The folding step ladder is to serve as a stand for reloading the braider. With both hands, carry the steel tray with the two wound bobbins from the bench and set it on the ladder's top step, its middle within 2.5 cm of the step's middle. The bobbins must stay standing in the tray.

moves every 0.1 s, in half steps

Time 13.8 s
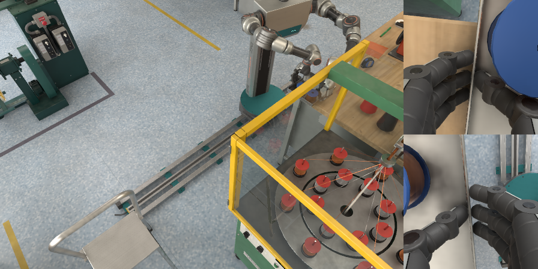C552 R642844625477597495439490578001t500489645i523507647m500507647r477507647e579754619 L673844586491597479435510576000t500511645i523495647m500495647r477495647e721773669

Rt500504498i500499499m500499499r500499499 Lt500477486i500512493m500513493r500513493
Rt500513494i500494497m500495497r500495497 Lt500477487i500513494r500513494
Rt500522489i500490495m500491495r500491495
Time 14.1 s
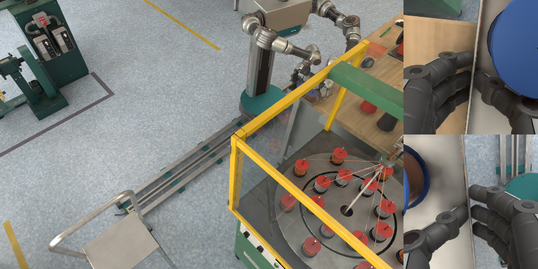C552 R642844625477597495439490578000t500489644i523507646m500507646r477506646e579754619 L673844586491597479435510576000t500510644i523495646m500495646r477495646e721774669

Rt500522488i500489495m500489495r500489495
Rt500522488i500488495m500488495r500489495
R501498502i500488494r500488495
L500496500
R501498502
hold
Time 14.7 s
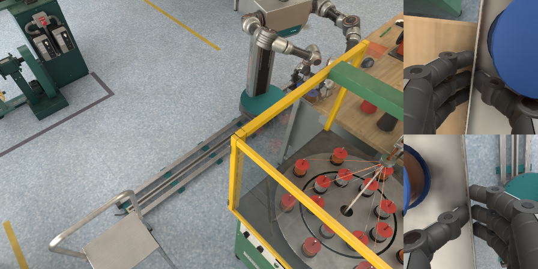C552 R642844625477597495439490578000t500491644i523506646m500506646r477506646e580754619 L673844586491597479435510576000t500510644i523495646m500495646r477495646e721774669

hold
R501494502 L501494502
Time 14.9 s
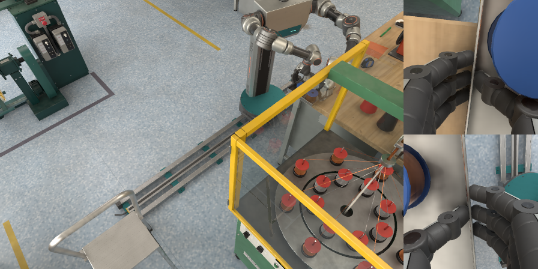C552 R642844625477597495439490578000t500491644i523506646m500506646r477506646e580754619 L673844586491597479435510576000t500510644i523495646m500495646r477495646e721773669

R499488503e500488500 L501486502e501482502
R498476501e500476500 L500474500e500470500
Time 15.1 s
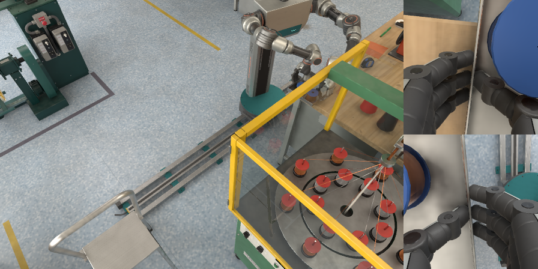C552 R642842625477597495439490578000t500491644i523506646m500506646r477506646e579753619 L673842586491597479435510576000t500510644i523495646m500495646r477495646e721772669

R499464503e500464500 L500462500e500464500
R499454503e500458500 L501452502e503458501
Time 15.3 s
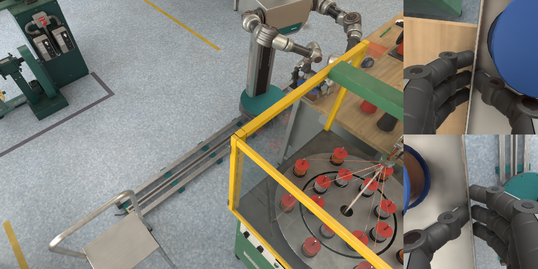C552 R642838625478597495439490578000t500491644i523506646m500506646r477506646e579749619 L673838586491597479436510576000t500510644i523495646m500495646r477495646e721768669

R501446502e499450503 L501444502e503450501
R501448502e499452503 L501446502e503452501
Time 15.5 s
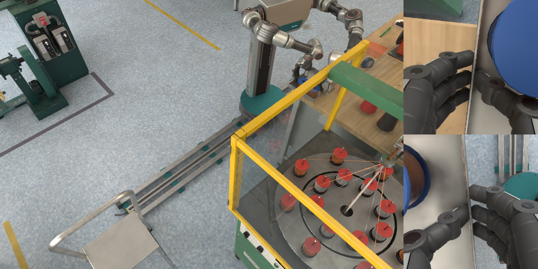C552 R642832625478597495439490578000t500491644i523506646m500506646r477506646e579744619 L673832586491597479435510576000t500510644i523495646m500495646r477495646e721763669

R501454502e500458500 L501452502e503458501
R500454500e500456500 L500452500e503456501
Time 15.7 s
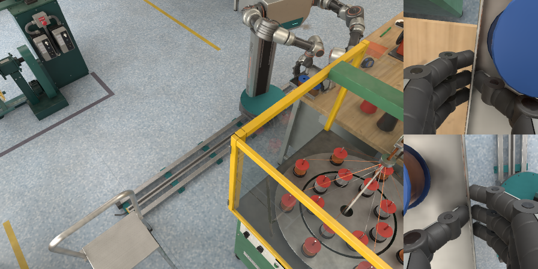C552 R642828625478597495439490578000t500491644i523506646m500506646r477506646e579739619 L673827586491597479435510576000t500510644i523495646m500495646r477495646e721758669

R500452500e500452500 L500454500e500454500
R499452503e500454500 L498454501e500454500
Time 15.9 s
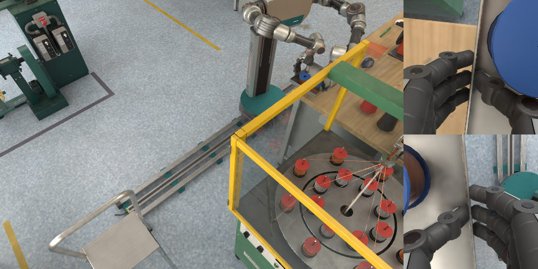C552 R642822625478597495439490578000t500491644i523506646m500506646r477506646e579734619 L673822586491597479435510576000t500510644i523495646m500495646r477495646e721753669

R499452503e500452500 L499450503e503454501
R499452503e501452502 L501450502e503454501
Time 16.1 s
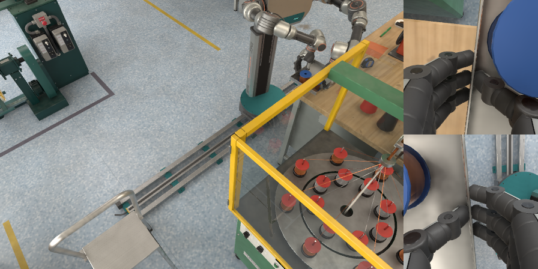C552 R642817625478597495439490578000t500491644i523506646m500506646r477506646e579729619 L673817586491597479435510576000t500510644i523495646m500495646r477495646e721748669

R501454502e501456502 L501454502e503456501
R501460502e500460500 L500460500e500460500
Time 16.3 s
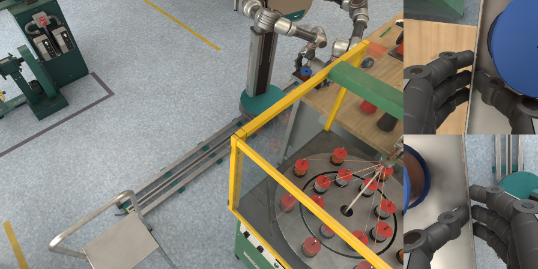C552 R642813625478597495439490578000t500491644i523506646m500506646r477506646e579725619 L673813586491597479435510576000t500510644i523495646m500495646r477495646e721744669

R500458500e500458500 L500458500e502458499
R500454500e500454500 L500452500e503454501
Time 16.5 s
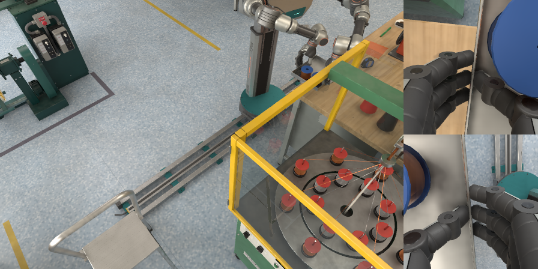C552 R642810625477597495439490578000t500491644i523506646m500506646r477506646e579720619 L673810586491597479435510576000t500510644i523495646m500495646r477495646e721739669

R499452503e500454500 L501452502e503454501
R499454503e500454500 L499452503e503454501
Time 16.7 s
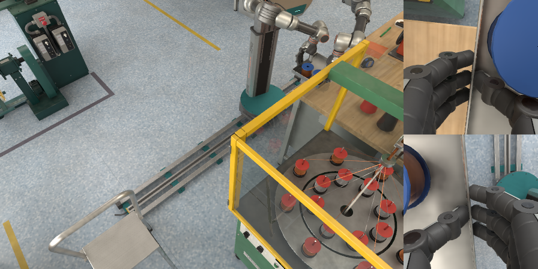C552 R642803625478597495439490578000t500491644i523506646m500506646r477506646e579715619 L673803586491597479435510576000t500510644i523495646m500495646r477495646e721734669

R499458503e502456499 L501456502e503456501
R501466502e504460499 L500466500e500460500
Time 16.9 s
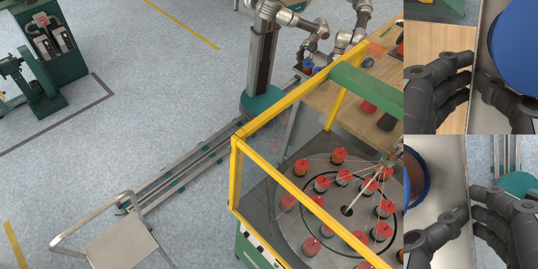C552 R642799625478597495439490578000t500491644i523506646m500506646r477506646e579711619 L673799586491597479435510576000t500510644i523495646m500495646r477495646e721729669

R501478502e502474499 L500478500
Re500490500
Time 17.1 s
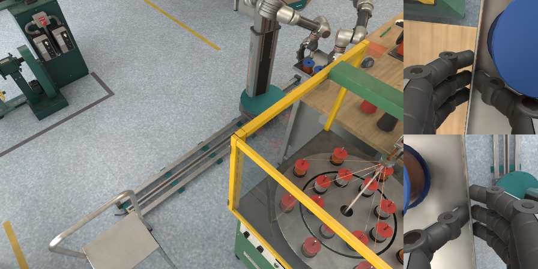C552 R642798625477597495439490578000t500491644i523506646m500506646r477506646e579708619 L673798586491597479435510576000t500510644i523495646m500495646r477495646e721726669

hold
hold
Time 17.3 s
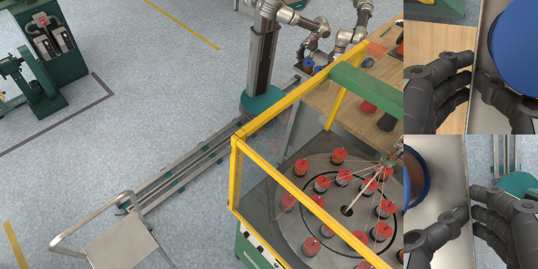C552 R642798625477597495439490578000t500491644i523506646m500506646r477506646e579708619 L673798586491597479436510576000t500510644i523495646m500495646r477495646e721726669

hold
hold
R492494501500496500500 L500494506498494501500
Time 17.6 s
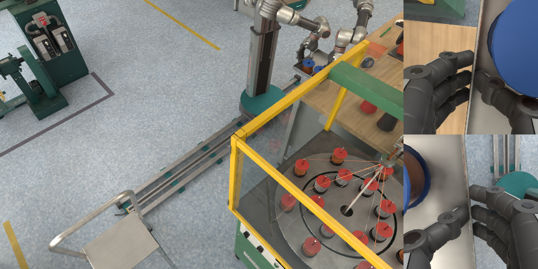C552 R642798625478597495439490578000t500491644i523506646m500506646r477506646e579708619 L673798586491597479436510576000t500510644i523495646m500495646r477495646e721726669

R484496497500490500500 L500496511498488501500
R477496496498484501500 L497496514500484500500
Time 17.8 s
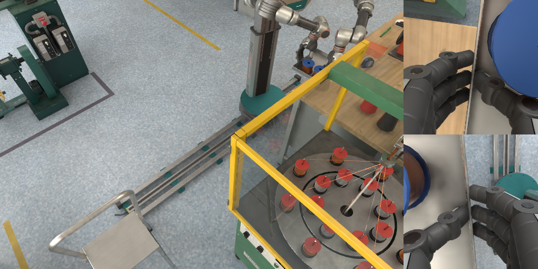C552 R641798624478597495436489576000t500491644i523506646m500506646r477506646e578707619 L673798587492597478432510573000t500510644i523495646m500495646r477495646e722725669

R470496494498480501500 L495494517500480500500
R465496492500476500500 L493494522500476500500
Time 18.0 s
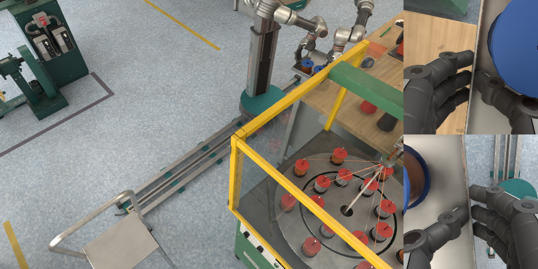C552 R637798623478597492430490571000t500491644i523506646m500506646r477506646e575707619 L673798589493597478427510568000t500510644i523495646m500495646r477495646e722724669

R462498490500472500500 L493496526500472500500
R460498489500470500500 L491496529500470500500
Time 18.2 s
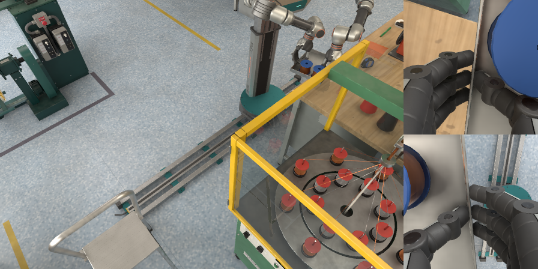C552 R633798622479597491423490563000t500491644i523506646m500506646r477506646e570707619 L672798591496597477421511560000t500510644i523495646m500495646r477495646e723722670

R461496487498468501500 L490496531501468502500
R461496487498468501500 L491496533501468502500
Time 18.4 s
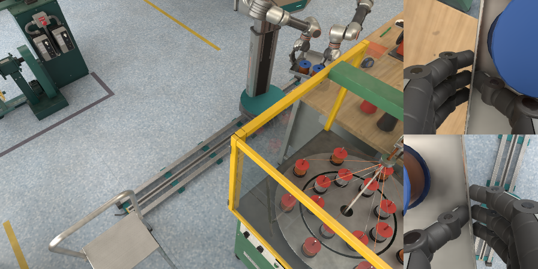C552 R629798620481597488416490554000t500491644i523506646m500506646r477506646e565707619 L671798594498597477414510550000t500510644i523495646m500495646r477495646e723719671

R463496486501468502500e459492504 L490496536500468500500
R465496485501468502500e460494506 L488496536500468500500
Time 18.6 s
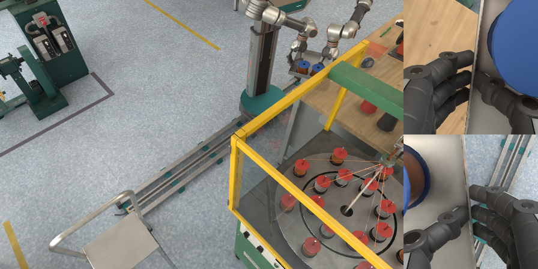C552 R625798619482597486410490543000t500491644i523506646m500506646r477506646e560706619 L670798598501597477409510539000t500510644i523495646m500495646r477495646e723716671

R467496486500468500500e460498506 L485496535500468500500
R469498486498468501500e457500505 L484496538500468500500
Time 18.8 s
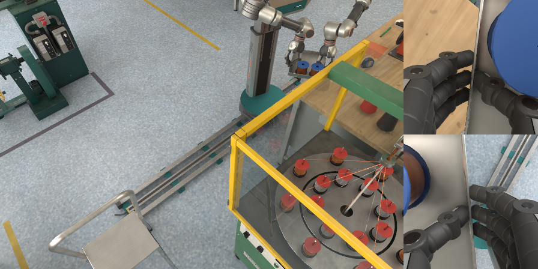C552 R622798617484597484406490531000t500491644i523506646m500506646r477506646e556706620 L669798602504597477404510528000t500510644i523495647m500495646r477495646e722714671

R469496486498468501500e458500507 L482496538500468500500
R471496485500468500500e458498509 L480496539502466499500
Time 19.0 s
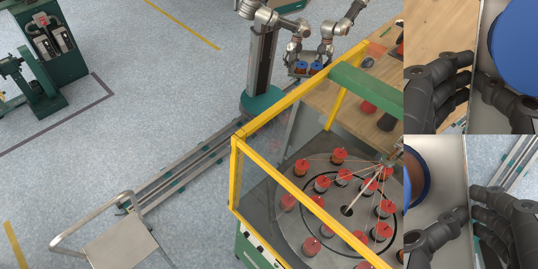C552 R618798615486597482403489520000t500491644i523506646m500506646r477506646e551706620 L667798606506597477402510516000t500510644i523495647m500495646r477495646e721711672

R473496484500468500500 L480496539500466500500
R476498486500468500500 L478496540500468500500
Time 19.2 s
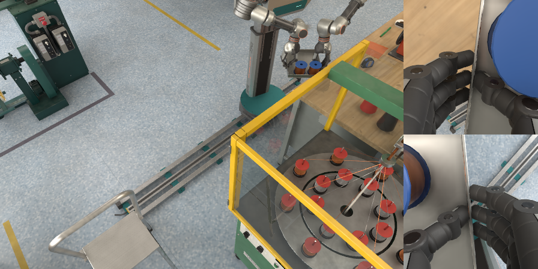C552 R615797613488597480401490508000t500491644i523506646m500506646r477506646e547706621 L665797610509597479401510503000t500510644i523496646m500495646r477495646e719709672

R478498487498468501500 L476496541500468500500
R480498486498468501500 L475496541501468502500
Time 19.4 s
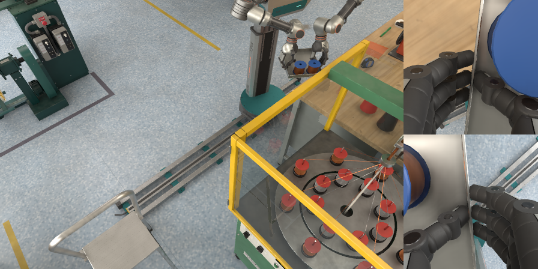C552 R613798612491597479401490495000t500491644i523506646m500506646r477506646e542707622 L662797615512597480401511491000t500510644i523495646m500495646r477495646e716707672

R481498488500468500500 L473498542501468502500
R481496488500468500500 L471496543500468500500e465478498
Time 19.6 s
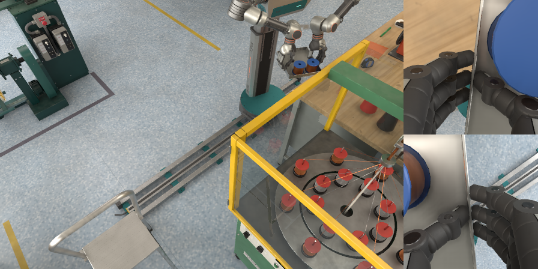C552 R611798610493597478402489483000t500491644i523506646m500506646r477506646e539708623 L660797619514597482403510479000t500510644i523495646m500495646r477495646e714705671

R483496489499468498500 L468496541500468500500
R485496488499468498500 L466496540500468500500
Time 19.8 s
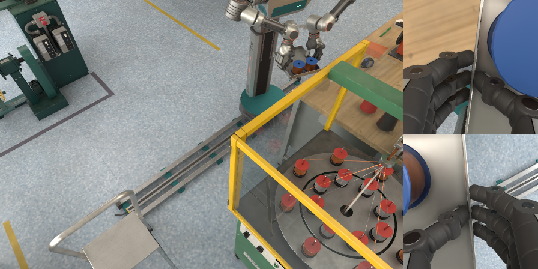C552 R609798609496597477405490471000t500491644i523506646m500506646r477506646e534709624 L656797624516597483406510468000t500510644i523495646m500495646r477495646e710702671

R486496490500468500500 L464496541500468500500
R488496491498470501500 L465498538500468500500
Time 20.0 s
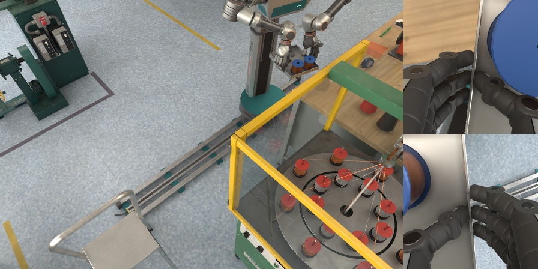C552 R607798607499597477409490460000t500491644i523506646m500506646r477506646e531710625 L652797628518597485411510456000t500510644i523495647m500495646r477495646e707701671

R492498495497470499500 L467498538500470500500
R494498496499474498500e475524507 L469496533500474500500
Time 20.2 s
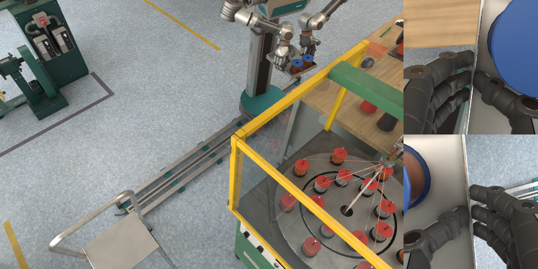C552 R607798606502597477414490450000t500491644i523506646m500506646r477506646e528711626 L649797632520597488416510446000t500510644i523495646m500495646r477495646e703700671

R494496496500478500500 L472496527500478500500
R495498498500482500500t500520489i500487494m500488494 L476496522500482500500
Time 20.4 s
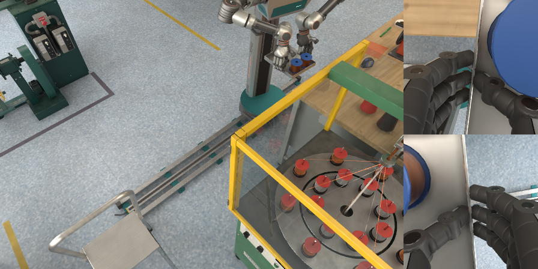C552 R606798606504597477419490443000t500491644i523506646m500506646r477506646e526714627 L646797635521597489421510439000t500510644i523495647m500495646r477495646e700700671

R497498499500488500500 L483498517500486500500
R498498501500494500500
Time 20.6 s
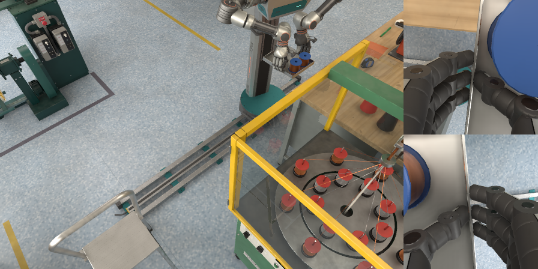C552 R605798605505597478422490439000t500491644i523506646m500506646r477506646e525714627 L644797637521597491425510435000t500510644i523495647m500495646r477495646e698700670

R501496502 L499496503
hold
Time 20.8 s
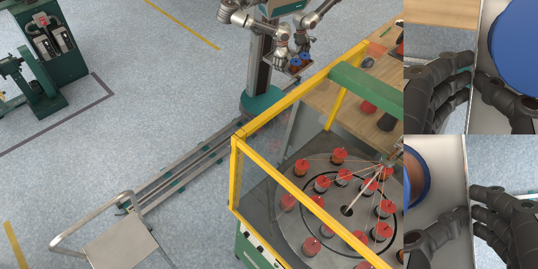C552 R605798605505597478422490438000t500491644i523506646m500506646r477506646e524714627 L644797637521597491425510435000t500510644i523495647m500495646r477495646e698700670

hold
hold
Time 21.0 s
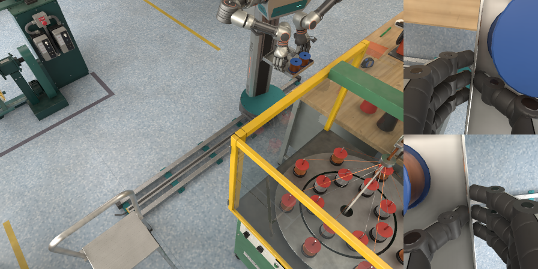C552 R606798605505597478422490438000t500491644i523506646m500506646r477506646e524714627 L644797637521597491425510435000t500510644i523495647m500495646r477495646e698700670

B500498500
B501495500
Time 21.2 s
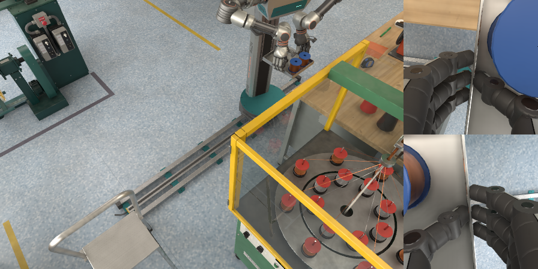C552 R605798605505597478422490438000t500491644i523506646m500506646r477506646e524714627 L643797637521597491425510435000t500510644i523495647m500495646r477495646e698700670

B503492500
B504488500
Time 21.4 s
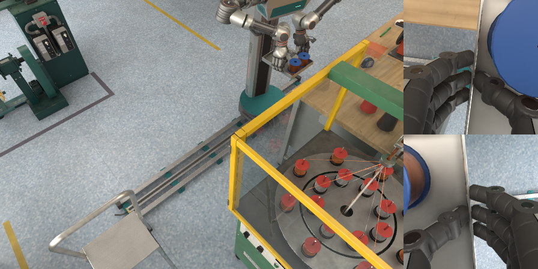C552 R604797604505597478422490438000t500491644i523506646m500506646r477506646e523714626 L642797636521597491425510435000t500510644i523495647m500495646r477495646e697700669

B505484500
B506481500
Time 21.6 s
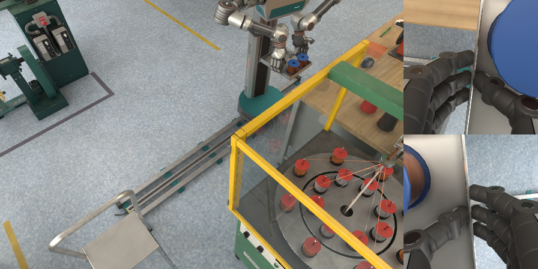C552 R601798601505597478422490438000t500491644i523506646m500506646r477506646e520714624 L639797633521597491425510435000t500510644i523495647m500495646r477495646e694700667

B506478500
B507475500
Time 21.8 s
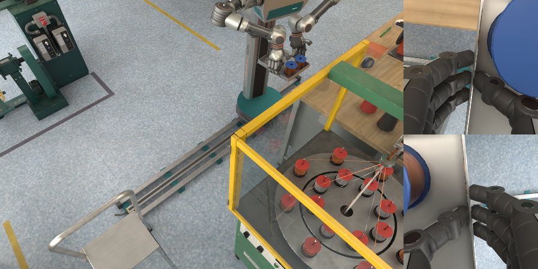C552 R596798598505597478422490438000t500491644i523506646m500506646r477506646e516714621 L635797630521597491425510435000t500510644i523495647m500495646r477495646e690700664

Lm500512494r500514493 B509471500
B510468499
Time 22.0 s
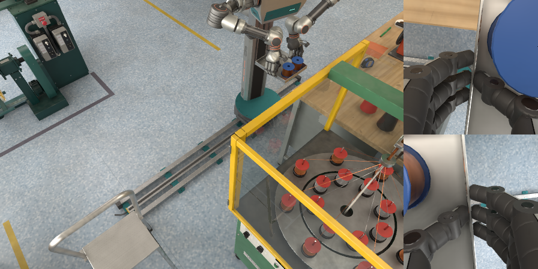C552 R591797594505597477422490438000t500491644i523506646m500506646r477506646e511714617 L629797626521597491425510435000t500510644i523495647m500495646r477495646e685700660

B511465499
B512462500
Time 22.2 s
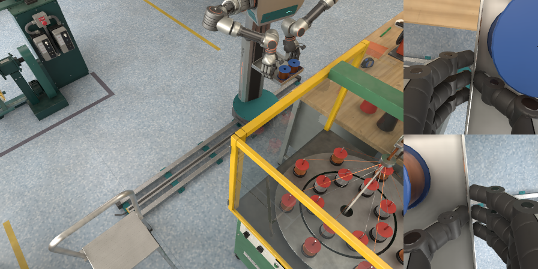C552 R585798589505597478422490438000t500491644i523506646m500506646r477506646e505714612 L623797620521597491425510435000t500510644i523495647m500495646r477495646e679700655

B513459500
B513456500
